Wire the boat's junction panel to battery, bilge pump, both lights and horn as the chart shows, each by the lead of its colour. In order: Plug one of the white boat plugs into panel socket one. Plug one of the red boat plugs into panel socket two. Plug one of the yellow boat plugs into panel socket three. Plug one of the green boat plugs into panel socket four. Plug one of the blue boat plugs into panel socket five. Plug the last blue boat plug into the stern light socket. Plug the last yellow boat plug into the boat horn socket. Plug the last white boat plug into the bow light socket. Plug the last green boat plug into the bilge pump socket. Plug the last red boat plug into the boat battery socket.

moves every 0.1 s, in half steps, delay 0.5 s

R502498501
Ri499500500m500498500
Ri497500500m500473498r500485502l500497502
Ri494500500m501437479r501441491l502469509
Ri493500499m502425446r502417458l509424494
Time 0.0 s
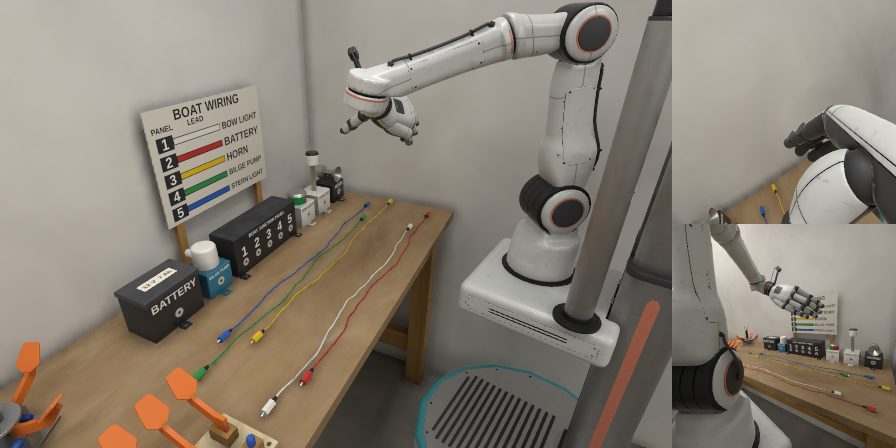C527 R526568527468558575593504537136t521485675i530648677m506649678r482650673l460647646e618510468

Rm503449440r503434425l510416453
Rm502480460r501474440l505452435
Rm501496486r501495474l502489452
Rm500499492r501500497l500501485
Rm500500494r501500497l501500497
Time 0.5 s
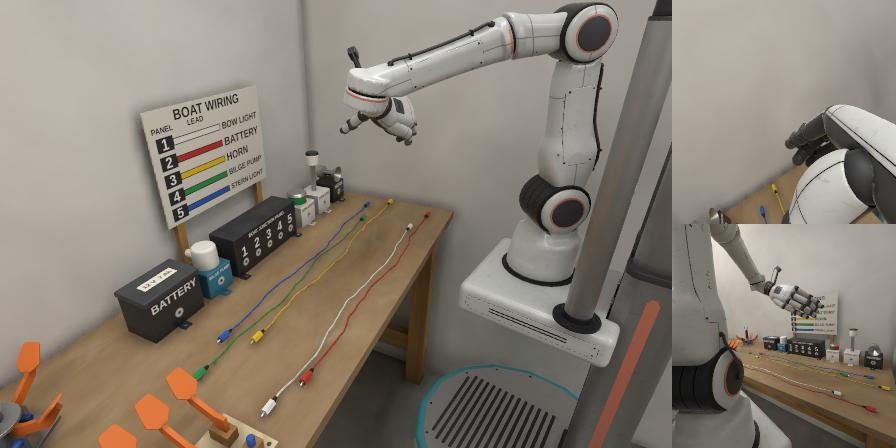C527 R526568527468558575593504537125t521485675i526649677m506613672r482622674l461636651e618510468

Rr501500497l501500497 B500505500
Rr500500497l501500497 B500516500
Rr500500497l500500498 B499532500
Rl500501499 B499545500
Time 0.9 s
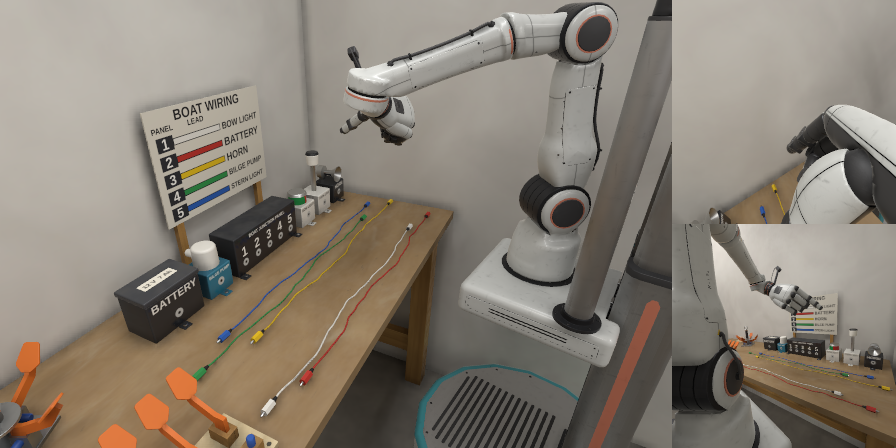C527 R526568527468558575593504537097t521484675i522643678m509562612r485557599l469555591e618510468

R498500495r500500498l500501499 B499553500
B499555500
B499553500
B500546500
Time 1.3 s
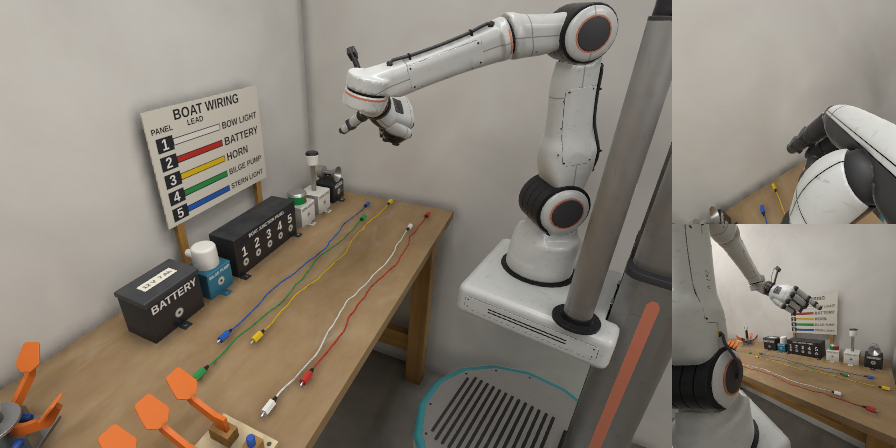C527 R525568525467558575593504537097t521484675i522643678m509562606r486557597l470555586e616510465

B500533500
B500517500
hold
hold
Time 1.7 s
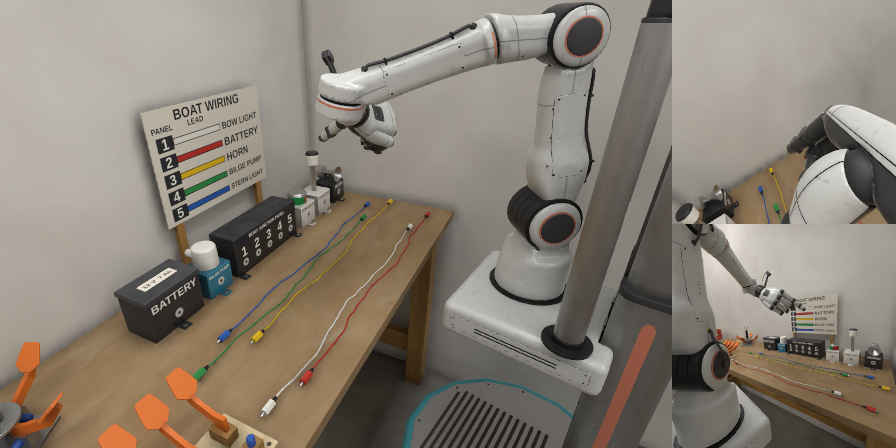C527 R511568508467558575593504537097t521484675i522643678m509562606r486557594l470556585e602510449

hold
hold
hold
hold
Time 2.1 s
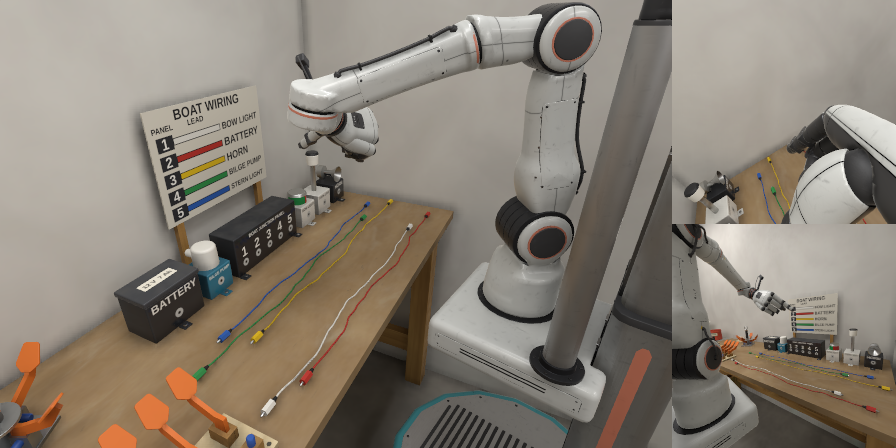C527 R501568496468557575593503537097t521484675i522643678m509562606r486557594l470556585e593510437

hold
R502504501
R502514501e500514500
R502528501e500532500
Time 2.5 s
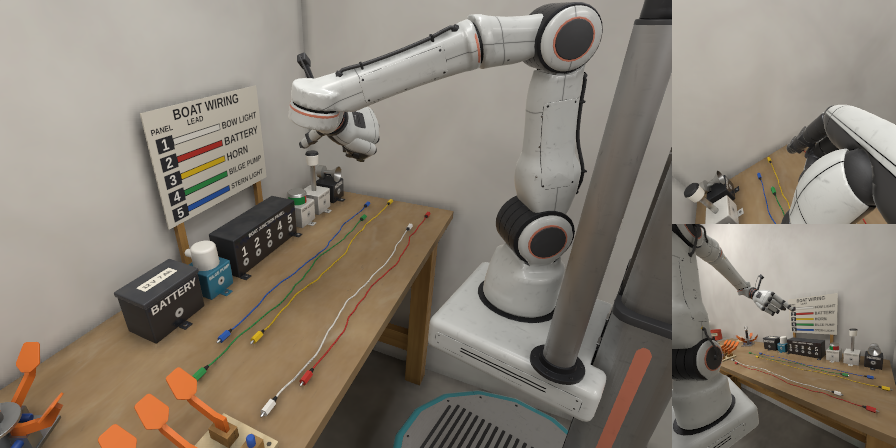C527 R501568497468558575593504537097t521484675i522643678m509562606r486557594l470556585e593510437

R504540501e500542500
R502548501e498542499
R502548501e498542499
R502546501e498542499
R504542501e500540500
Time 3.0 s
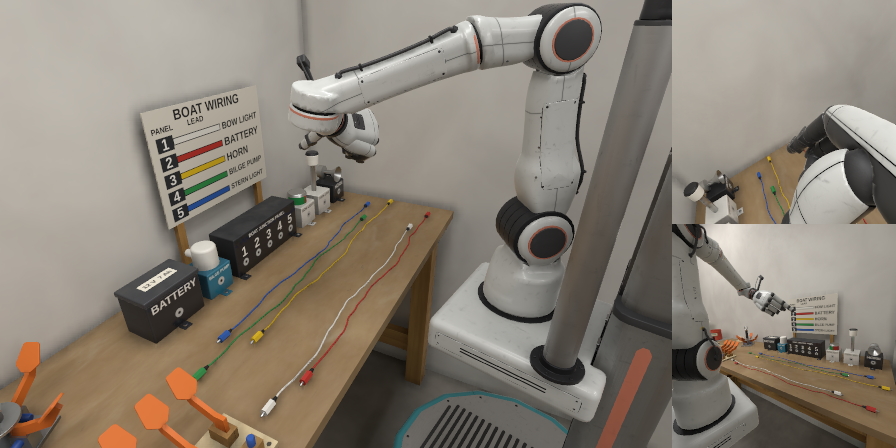C527 R501569496468558575593504537097t521484675i522643678m509562606r486557594l470556585e593511437

R502538501e500540500
R502536501e500540500
R502538501e500540500
R504540501e500540500
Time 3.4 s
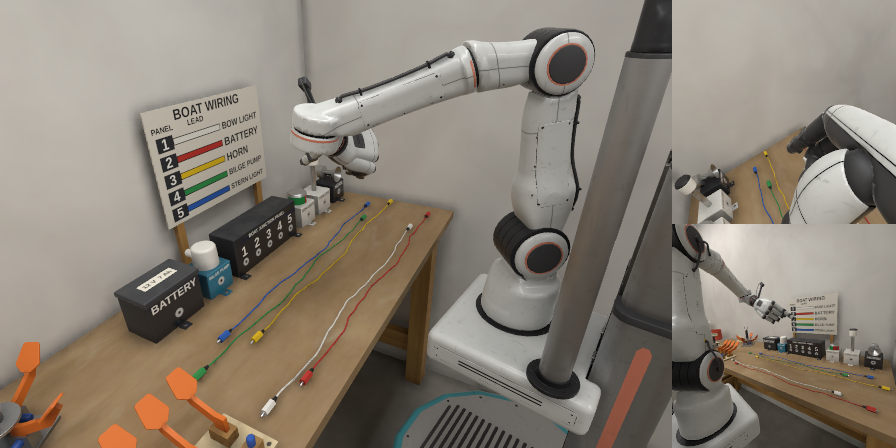C527 R501578496468558575593504537097t521484675i522643678m509562606r486557594l470556585e592520437

R502538501e500540500
R502536501e500540500
R502530501e502540501
R501518503e504532501
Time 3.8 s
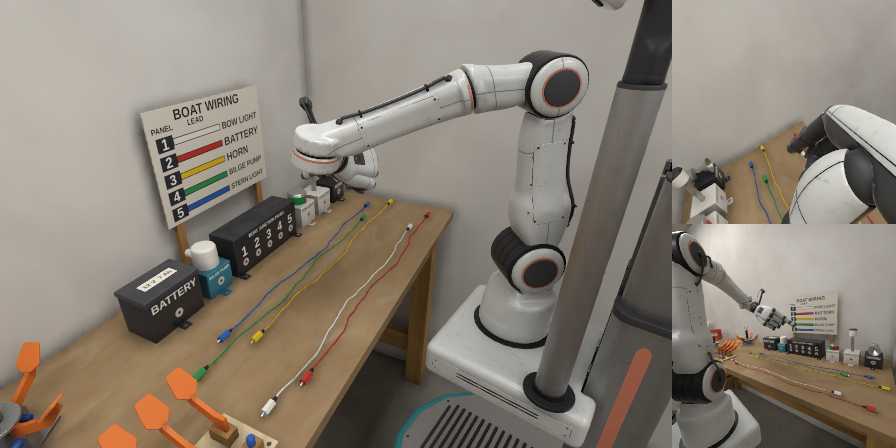C527 R501587496468557575593504537097t521484675i522643678m509562606r486557594l470556585e592529437

hold
hold
hold
hold
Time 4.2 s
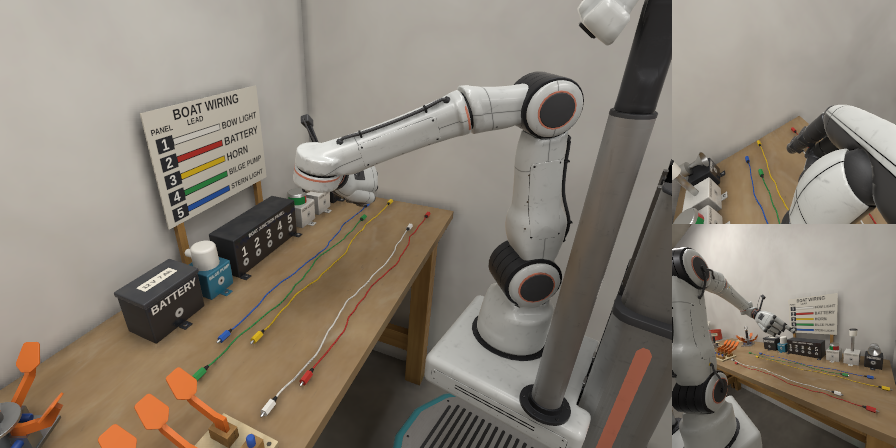C527 R501597496468558575593504537097t521484675i522643678m509562606r486557594l470556585e592538437

hold
R493506485498488495500t500505501i500497500
R482512468493476491500t500510501i500491500
R477514458491470488500t500514501i500492499
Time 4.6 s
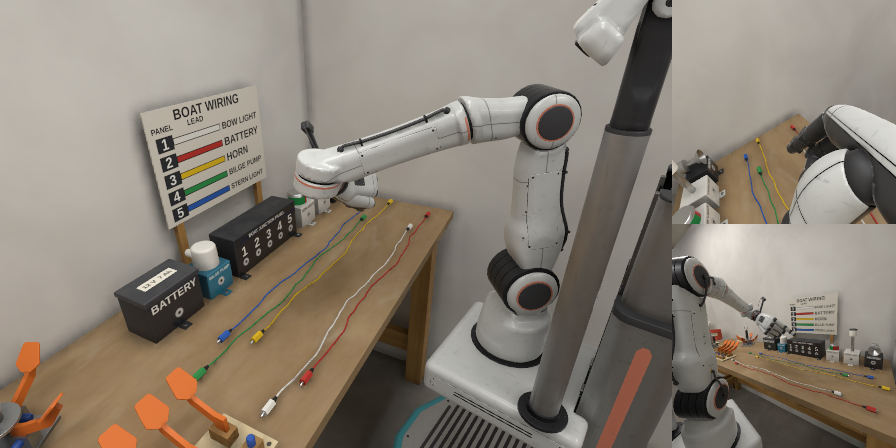C527 R501599497467558575593504537097t521484675i522643678m509562606r486557594l470556585e593542437

R474516454490468488500t500513500i500494498
R474518454490466486500t500512500i500492499
R476518455490466486500t500512500i500488500
R477518453490466488500t500512500i500486500
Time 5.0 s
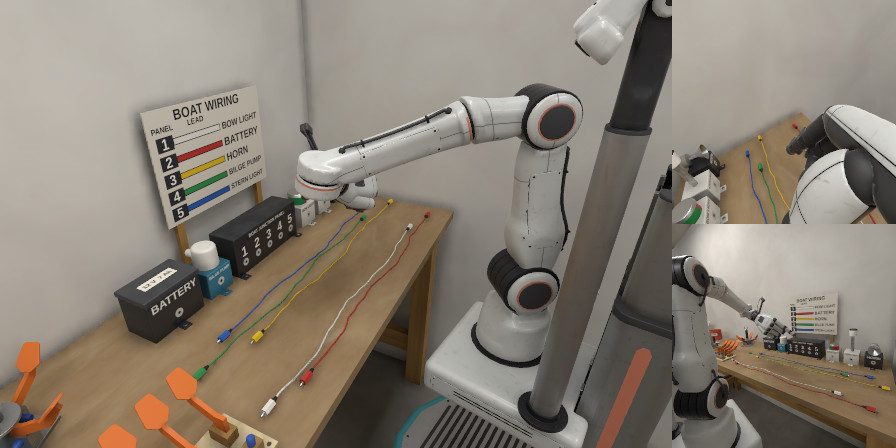C527 R500601494465559572590502543091t522488676i522638679m509562606r486557594l470556585e593542437

R475520451491464488500t500511500i500487497
R477520451491464488500t500509498i500487489
R477518451491466488500t500509493i501488481
R478518449491464488500t500510486i502489484
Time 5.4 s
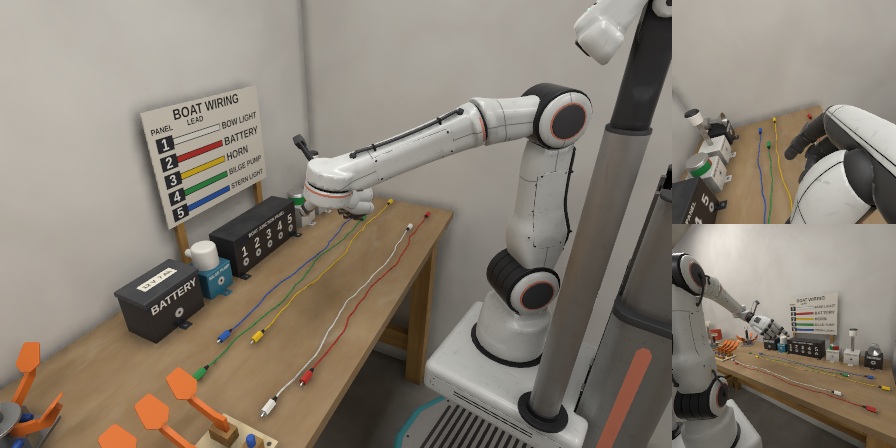C527 R493605483456568559578496563068t522505677i522627678m509562606r486557594l470556585e597542437

R478520449491464488500i502490491
R481520448491464488500t500504491i501491498
R481520446491464488500t501507491i500497500
R482520444491464488500t502512493i500498500
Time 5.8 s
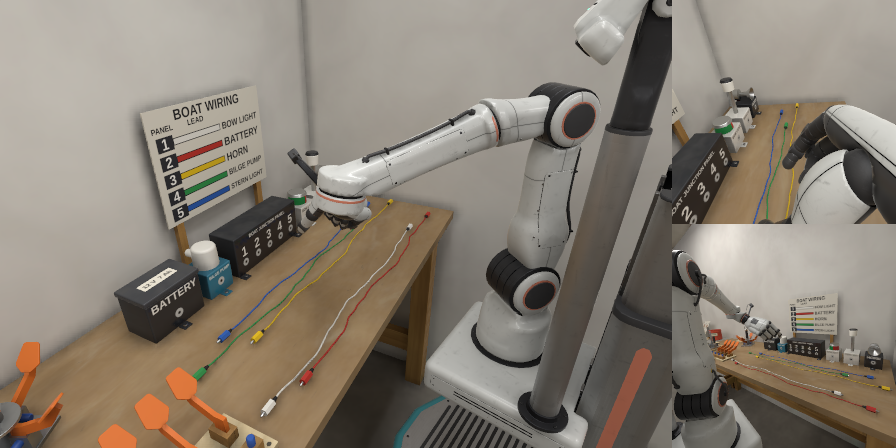C527 R487610472450576542559494581043t522520675i522607669m509562606r486557594l470556585e601542438

R482520444493464489500t500504499
R485520443493464489500t500501502i501492497m500500498r500500498l500500498
R485520441493464489500t500495499i500499500m500501500r499500500l501500500
R487520442495462492500t502502497m500500501r500500501
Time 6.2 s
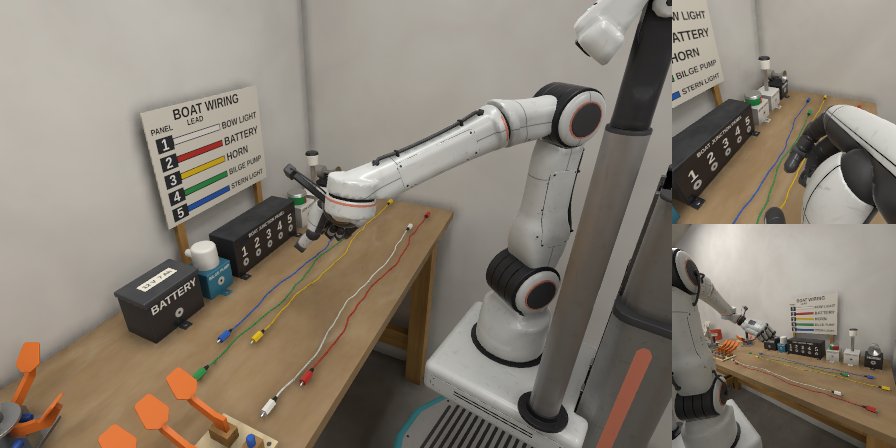C527 R482615459449582525535494593027t522529661i524594657m509562606r486557594l470556585e604542438

R488522440495462492500t501503496i500498499m500500501r500501500
R488520440495464492500t501512496i502488495m500500496r500501496l500500497
R490520439495464492500t500502500i500501500m500501500r499500500l500499500
R493522438494462493500t500501502m500500502r500500501l500500501
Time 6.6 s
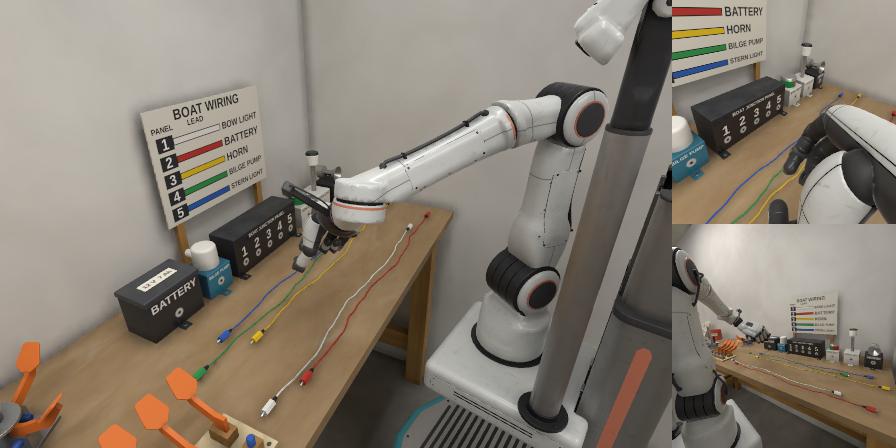C527 R479620447451587510513495599020t523536657i524592656m509562605r486557593l470556584e605542439

R493522438494462493500t500498502r500500502
R496522437494462493500
R496522435496462494500
R498522435495462496500
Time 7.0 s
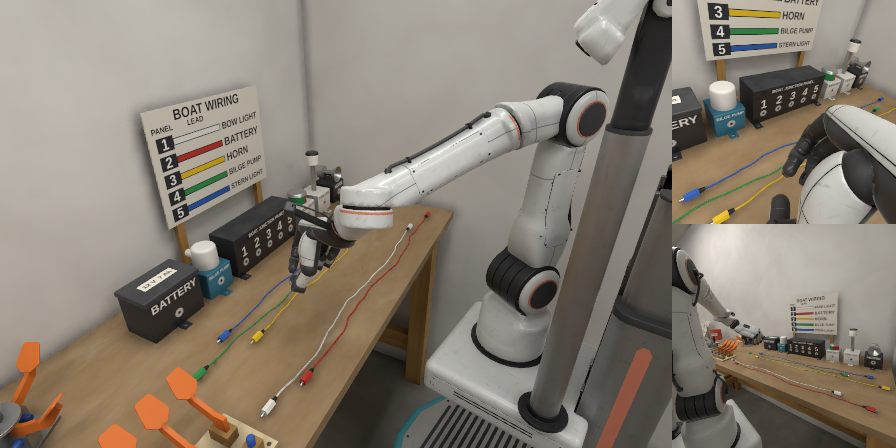C527 R475625431458591493482499598010t524542653i526585654m509562603r486558592l470556583e606542440

R500522436495464496500
R503522435495464496500
R503524435494464498500
R504522444496466501500
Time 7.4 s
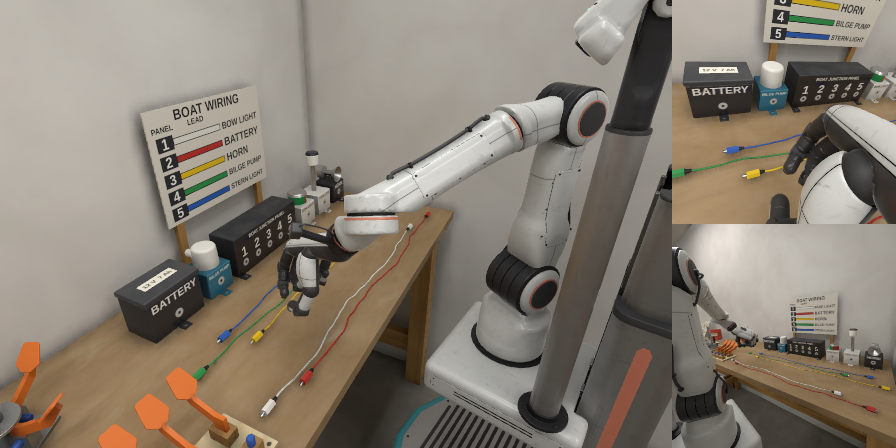C527 R474631416467592480455503589015t524541655i525592656m509562606r486557594l470556585e606542440

R506516455496472501500
R505508474
R503502492498496499500
hold
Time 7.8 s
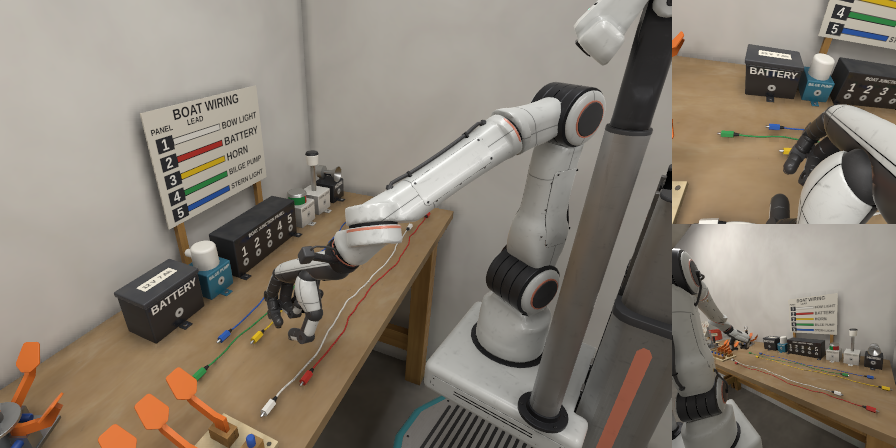C527 R475636401478593471433507574015t524541655i525592656m509562606r486557594l470556585e604542439

hold
hold
hold
R501498503
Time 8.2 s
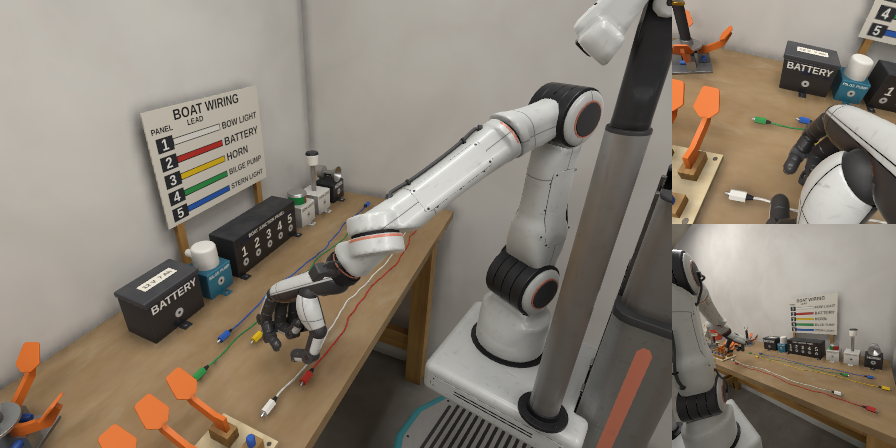C527 R476639392483592466422508562015t524541655i525592656m509562606r486557594l470556585e603542439

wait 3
R494510483499498502500
R485522460
R478538445499498502500
R476544442497498501500
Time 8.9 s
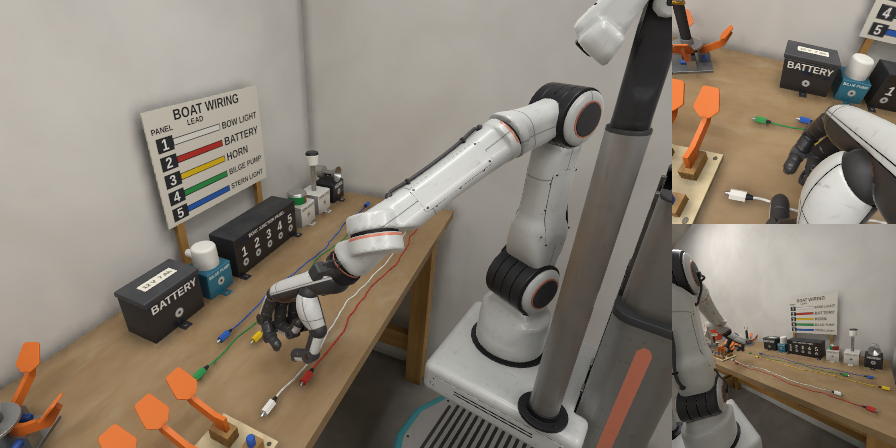C527 R476639393483592466422509562015t524541655i525592656m509562606r486557594l470556585e603542439

R482546457
R490538475
R497524490
hold
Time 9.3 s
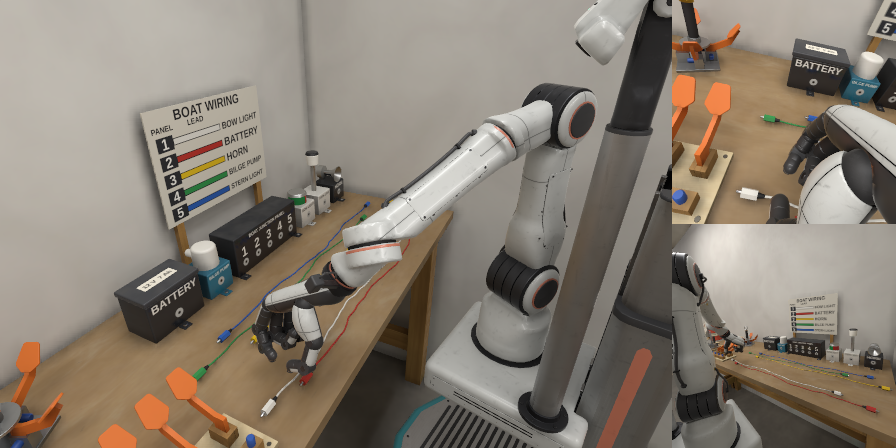C527 R473643387483592465422508561015t524541655i525592656m509562606r486557594l470556585e599542437

hold
hold
hold
R499502504
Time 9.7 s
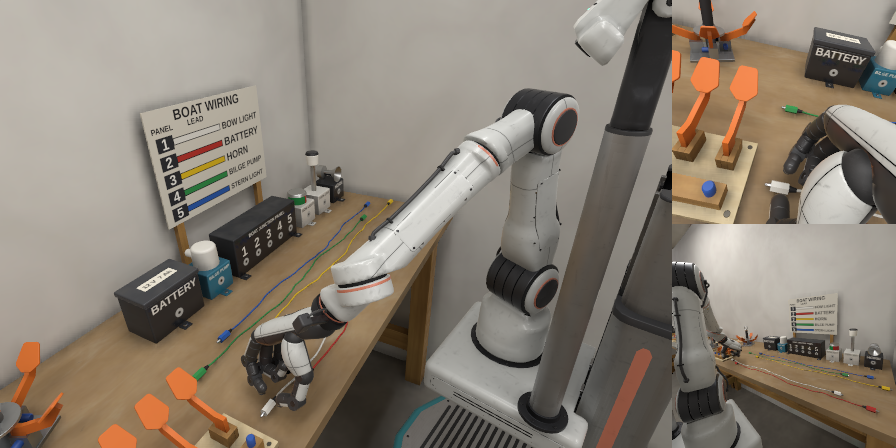C527 R470652378483592465421509561015t524541655i525592656m509562606r486557594l470556585e589543431

R499506504
R499508504
R499508504
R498508506
R498508506
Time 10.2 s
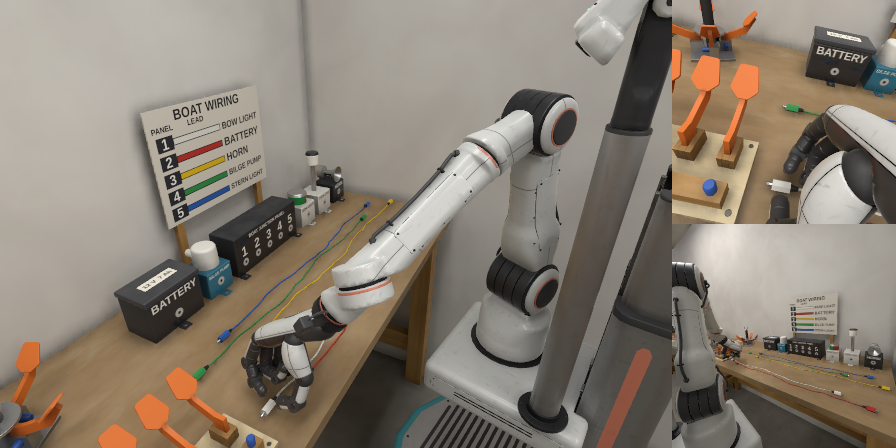C527 R470653378483592464421509561015t524541655i525592656m509562606r486557594l470556585e589543431

R498508506
R499508504
R499508504
R498508506
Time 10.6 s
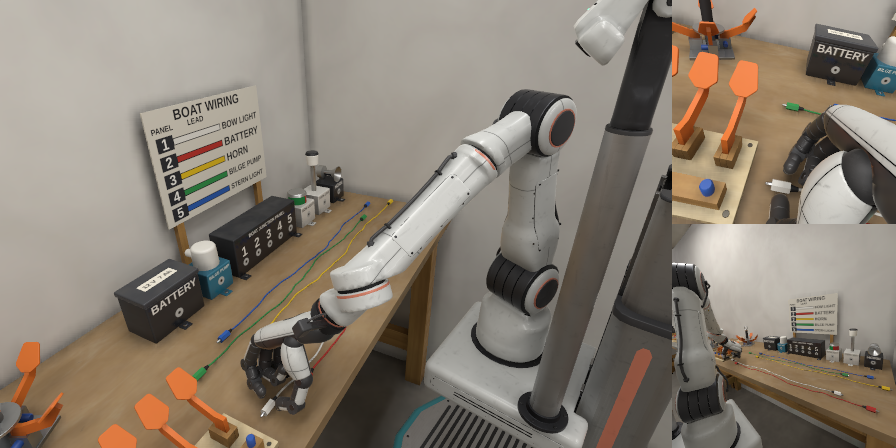C527 R469655379483592464421509561015t524541655i525592656m509562606r486557594l470556585e587543430

R498508506
R499508504
R499508504
R499508504t500506500i500498500
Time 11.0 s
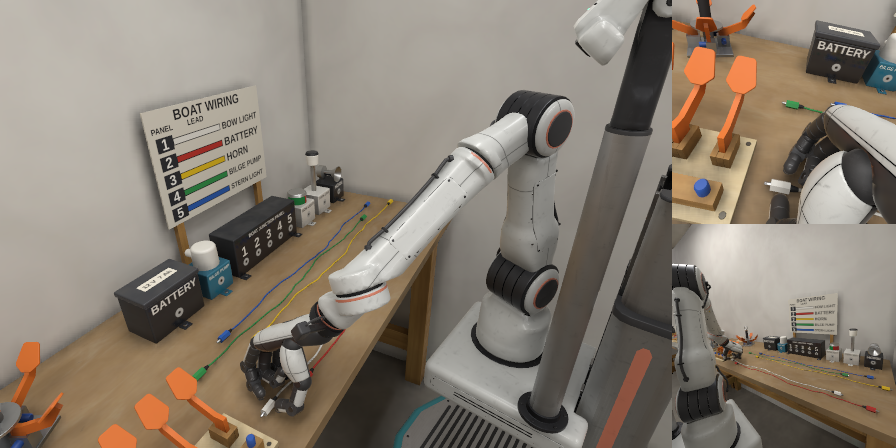C527 R469657380483592464421509561015t524541655i525592656m509562606r486557594l470556585e586543430

R499502504t500508500i500495500
R502498501t500506500
Rt500502500i500496501
Ri500495500
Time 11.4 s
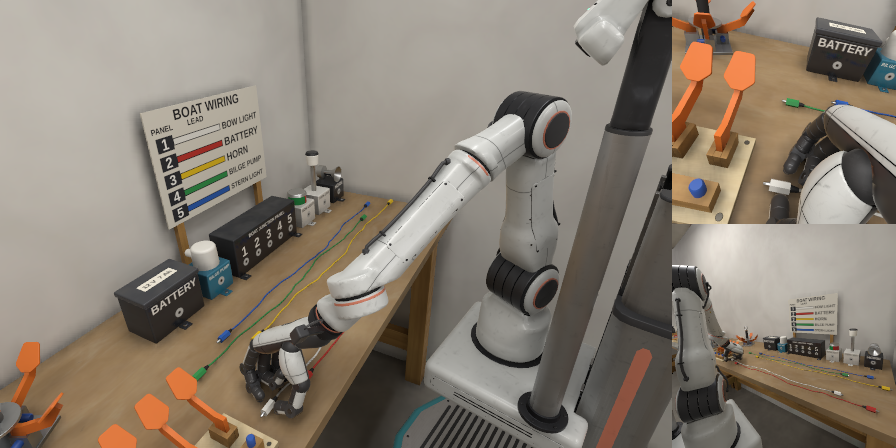C527 R468659380483592464421509561015t524541655i525592656m509562606r486557594l470556585e585544429

Rt500501500i501495500
Rt500502500i501495500
Rt500503500i501495500
Rt500504500i500495500
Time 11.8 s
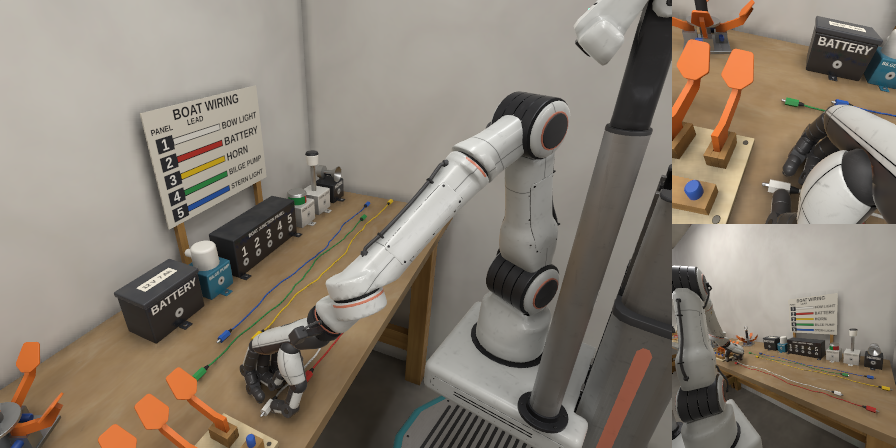C527 R467660381483592464421509561006t524548655i525589656m509561606r486557594l470556585e584544429

Rt500499500i500499500
Rt500502498i500497498m500500498r500500499l500500499
Rt501507496i501493496m500500495r500500496l501500496
Rt502510495i502491495
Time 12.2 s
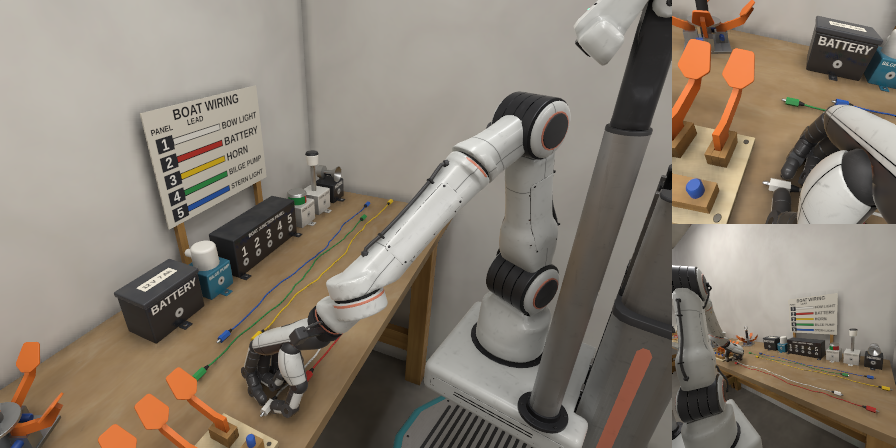C527 R468660381483592464421509561002t524549655i526583657m509561606r486557594l470556585e584544429

Rt501509496m500500495r500500496l501501496
Rt501511496i502491496m500500495r500500496l501501496
Ri501491496m500500496r500501496
Rt501508496i501494497m500500496r500501496l500501497
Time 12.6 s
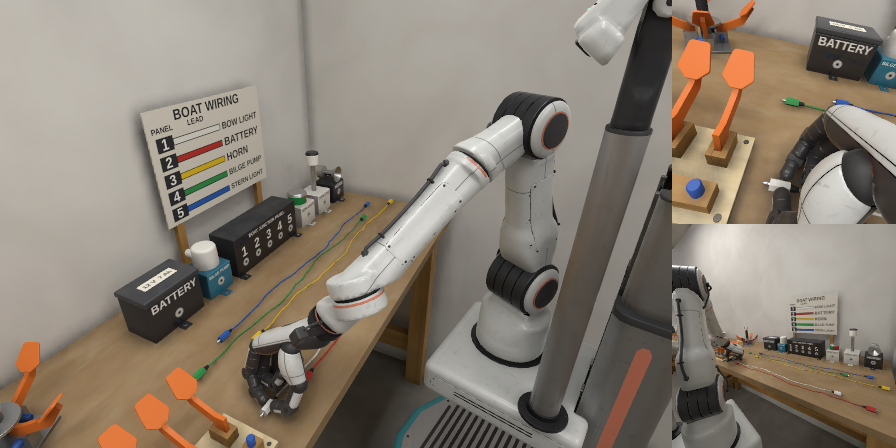C527 R468660381483592464421509561000t524549655i526581657m509561605r486557593l470556584e584544429

Rt500504498i500497499m500500496r500501496l500501497
R501490503m500500496r500501496l500501497
R500478506m500501496r500501496l500501497
R496458511498506499500t501505498i501495498m500501497r499501497
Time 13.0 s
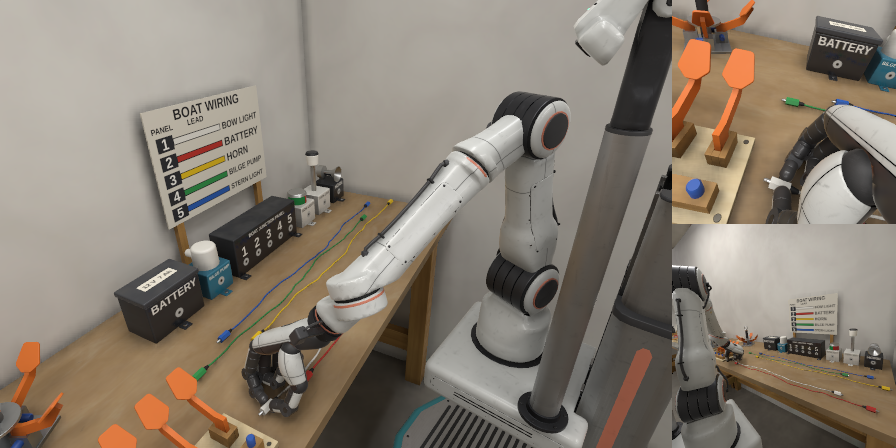C527 R468660381483592464421509561000t525551654i527579656m509562598r486557588l470557579e584544429

R491444518498512499500
R478434530497518497500t501507497i501494497m500501498r499502499l500501499
R465432545495522496500t500508497i501493497
R447442557495528496500t500509496i501492496r500502499
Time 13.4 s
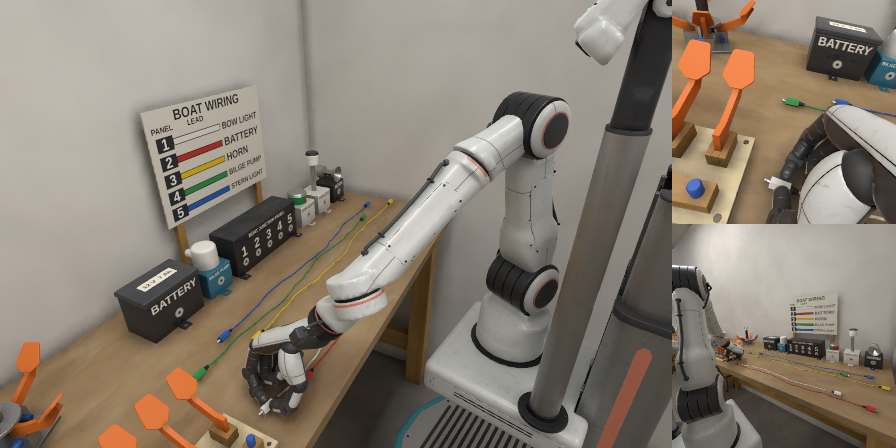C527 R468659381483592464421509561000t525551655i526580656m509562593r486558583l470558575e585544429

R436462564495530496500t501510496i502491496
R430480568494534493500t501510495i502490495
R431492573493534495500
R443498579495534496500
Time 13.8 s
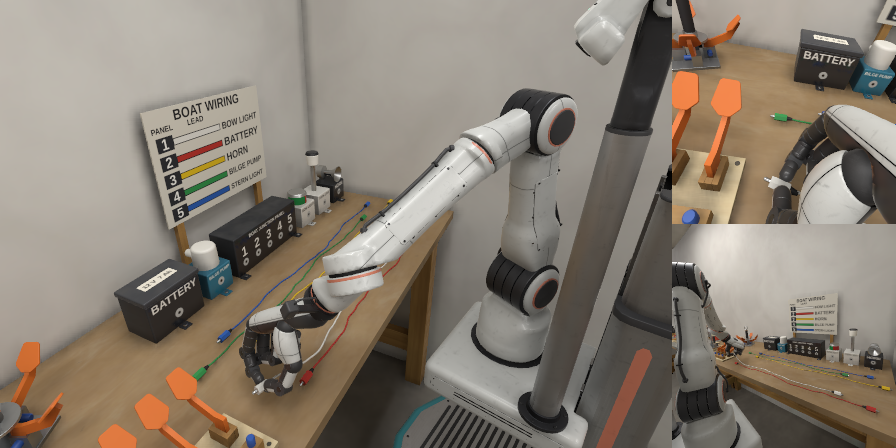C527 R465648385481591465426510567000t525551655i526579657m509563590r486559580l469559573e588543431

R458500587497536497500
R477498592496536499500
R495498594494536498500
R515498593495536496500
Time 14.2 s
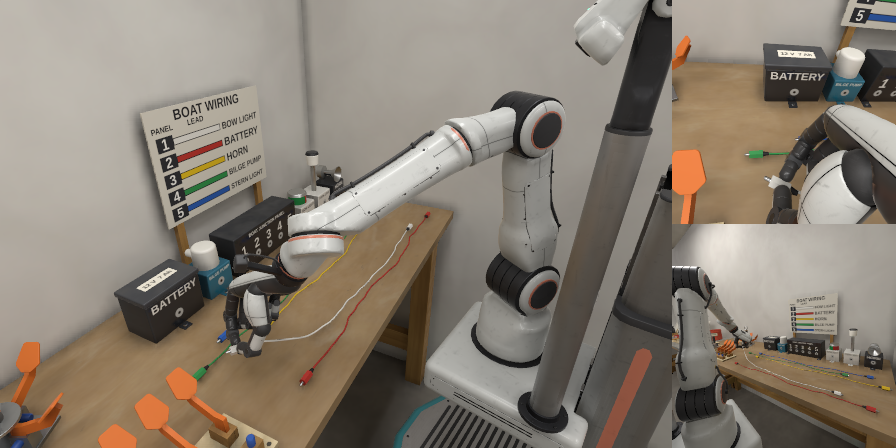C527 R451639398476591465444517581000t525552655i526579657m509564589r486561579l469560572e581544431

R526498591495536496500
R536498588495534496500
R545500587496534494500
R547502587496536494500
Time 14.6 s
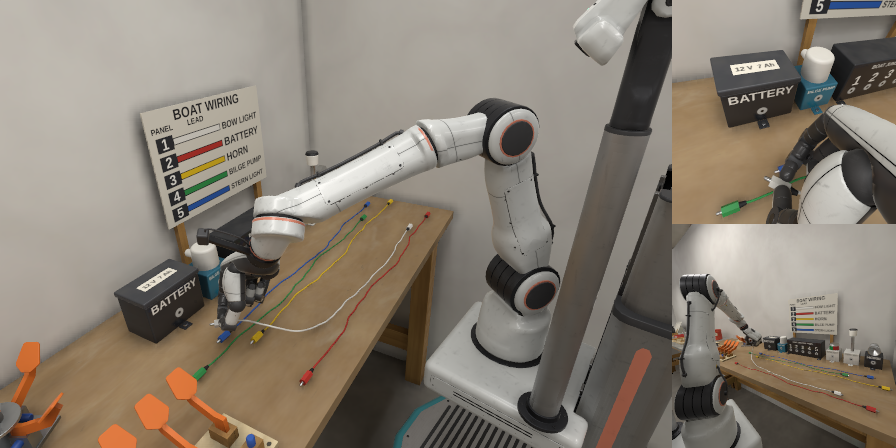C527 R441639416471590468467522592000t525552655i526579657m509564589r486561579l469560572e572547431

R547502587496536494500
R545506591496534494500
R542510594496534494500
R530518594496532494500
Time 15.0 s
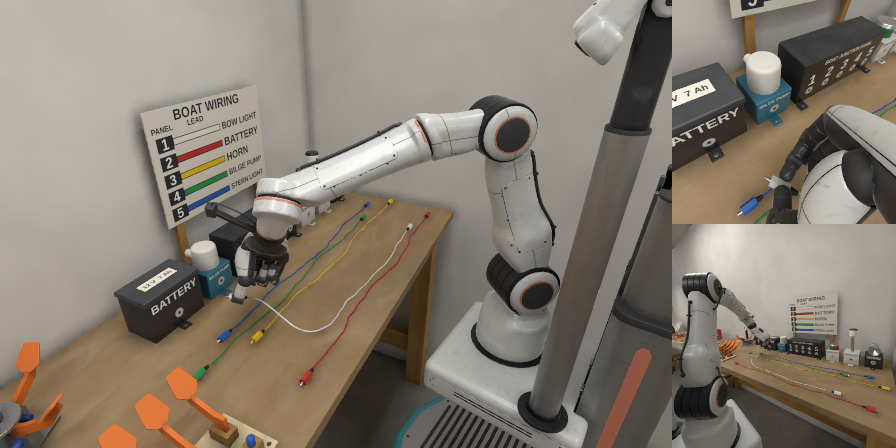C527 R444639434466589471490527596000t525552655i526579657m509564589r486561579l469560572e574546435

R515530593496530494500
R496538581498526495500
R480542565499520496500
R474536548501512498500
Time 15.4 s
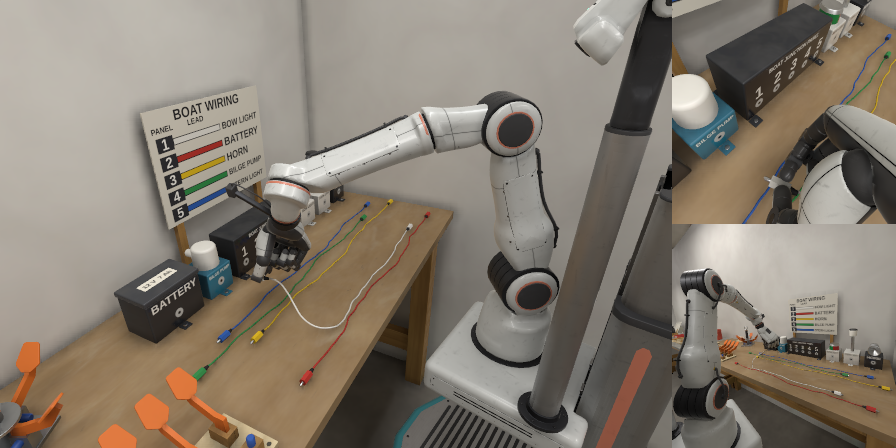C527 R455640456462589477519532593000t525552655i526579657m509564589r486561579l469560572e578545438

R476526532
R486512516
hold
hold
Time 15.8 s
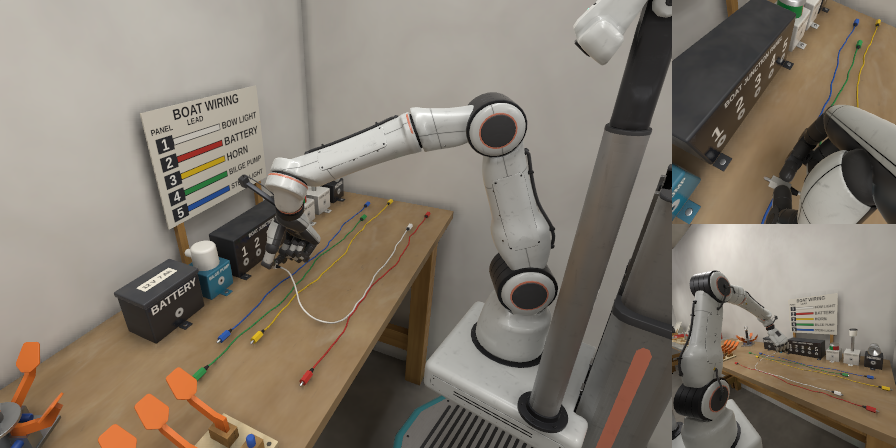C527 R458646476460590482540535585000t525552655i526579657m509564589r486561579l469560572e572547442

Rt500506497i501494497m500501500
R502498501t500504498i501495498
R502498501
R497498503t500507497i501493497m500499501r500500501l501500501
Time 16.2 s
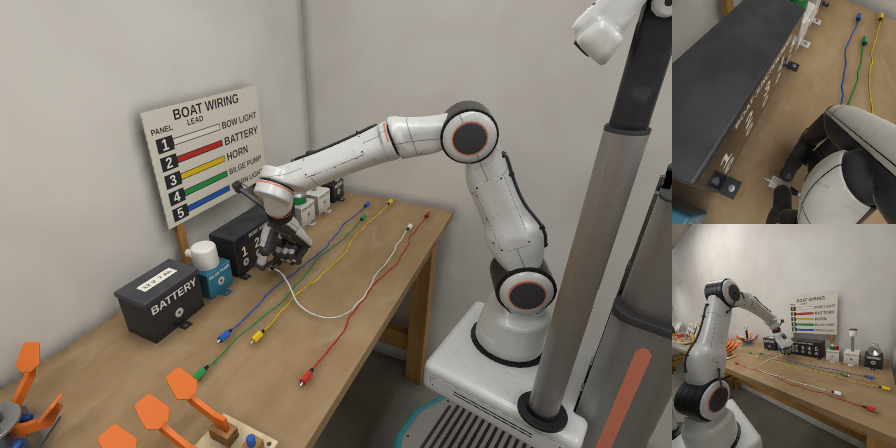C527 R453652483461591484545535582000t525552655i526579657m509564589r486561579l469560572e563550445

R486498508500498500500t501510495i502490494
R476498513499498497500t501511495i502489494m500500501
R469498516499498497500t500512495i502488494r500500499
R469498516t500513494i502488493l500500499
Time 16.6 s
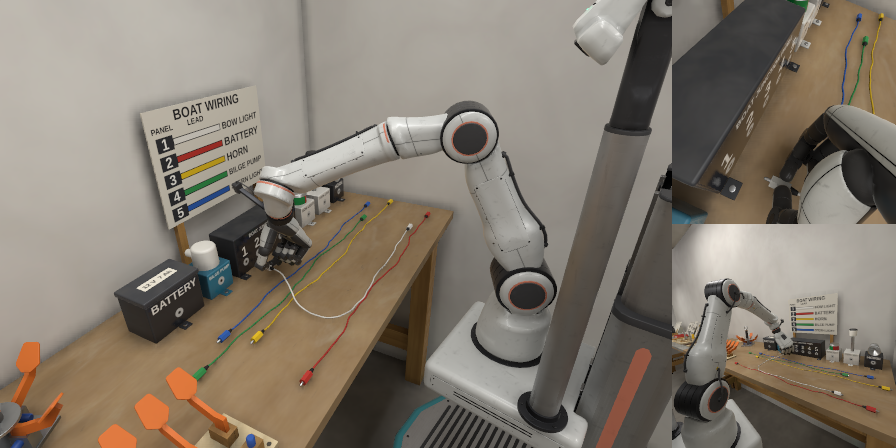C527 R452652483460590484545534583000t525552655i526579657m509564588r486561579l469560572e563550445

R476498514499498502500t501515493i503485492
R481496510t502518491i504483490m500500499
R488498509t502520489i504481488
R492496505t502517491i504483490r499501499
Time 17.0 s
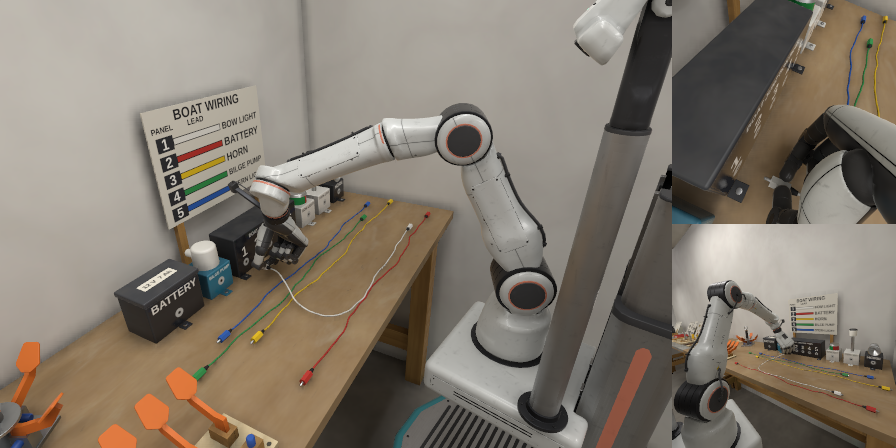C527 R449652485461591484545534583000t525552655i526579657m509564589r486561580l469560573e560552446

R496498505500502500500t501512494i503487493m500501499l500500499
R497498503t501514493i503486492m500500499
R497496503t502516492i503484491l501500500
Rt502519490i503482489m500500501
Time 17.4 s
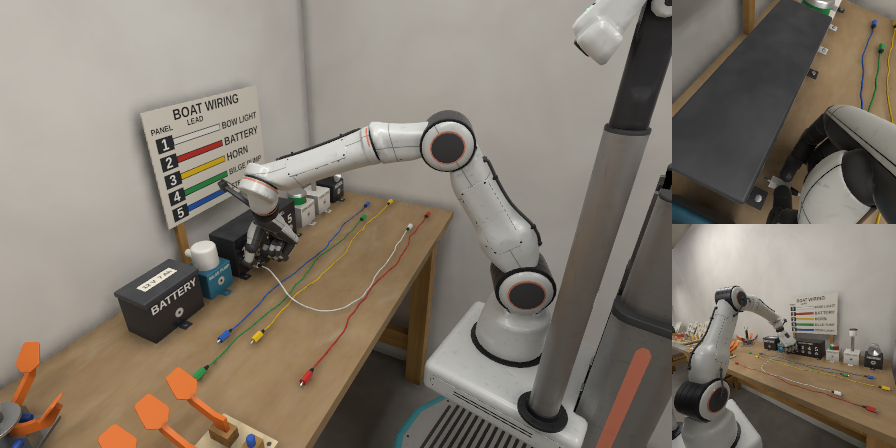C527 R443652488462591482544534583000t524552655i526579657m509564589r486561579l468560572e555555448

R499496502502502501500t503521489i504479487
R499496504t504523487i505477485
R497496503499502502500t503524486i504476484
R494494504499504502500
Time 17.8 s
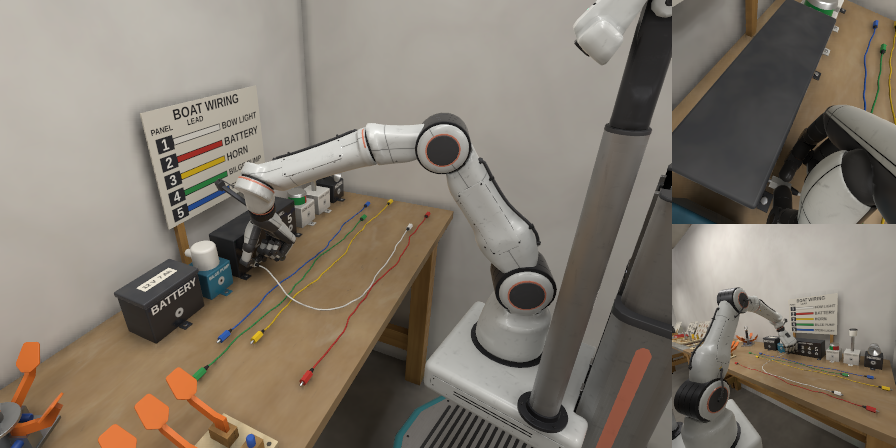C527 R441652488462591483544534583000t524552655i527579657m509565588r485561579l468560571e553556448

R493496506500506500500
R491494507
R488494509
R488496510
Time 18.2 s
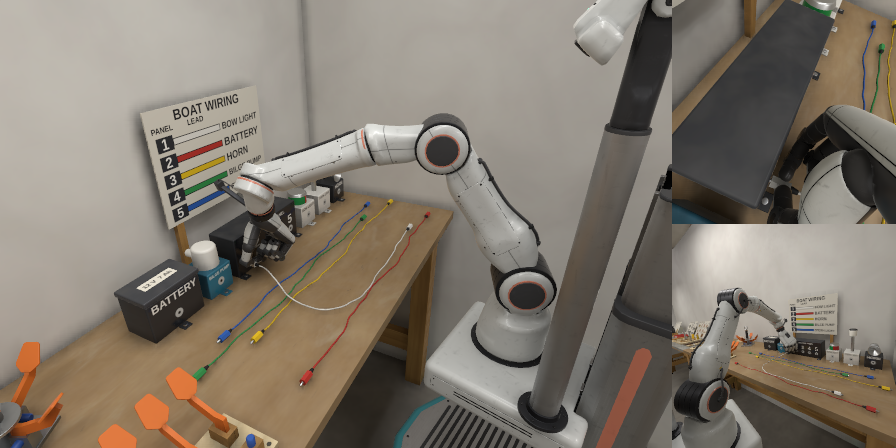C527 R441652489462591484545534583000t524552655i527579657m509565589r485561579l468560572e553557448

R486496510t506523487
R488496509
hold
R493496508501500503500
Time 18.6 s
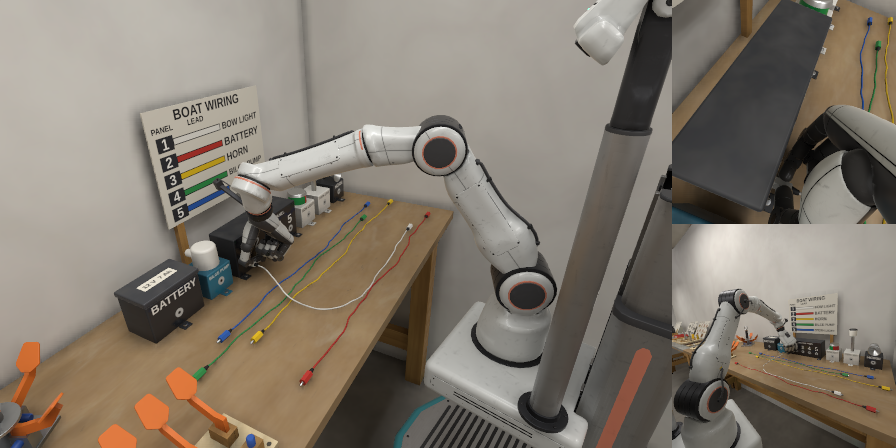C527 R440652489462591484548534581000t523553655i527579658m509565589r485561579l468560572e551557448

hold
hold
R499496504500494500500
R506496500500488500500
